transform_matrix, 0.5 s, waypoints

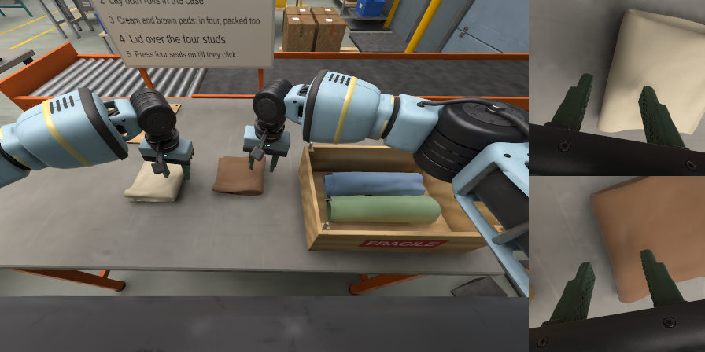R 550 8 58, 0 13 -99, 7 99 13, 48. L 531 253 45, 1 14 -99, 3 99 14, 48. Base. Head 0 53. Camera 197 0 479, 60 0 -80, 0 -100 0
right matrix: -0.998 0.065 0.003 0.550 0.065 0.989 0.131 0.008 0.005 0.131 -0.991 0.058; gripper: 0.048
left matrix: -1.000 0.029 0.007 0.531 0.029 0.990 0.139 0.253 -0.003 0.139 -0.990 0.045; gripper: 0.048
base: 0.000 0.000 0.000
head: 0.001 0.925

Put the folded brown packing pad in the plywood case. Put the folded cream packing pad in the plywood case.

right matrix: -0.998 0.065 0.002 0.550 0.065 0.990 0.122 0.007 0.006 0.122 -0.992 0.024
left matrix: -1.000 0.029 0.007 0.531 0.029 0.991 0.130 0.253 -0.003 0.131 -0.991 0.025
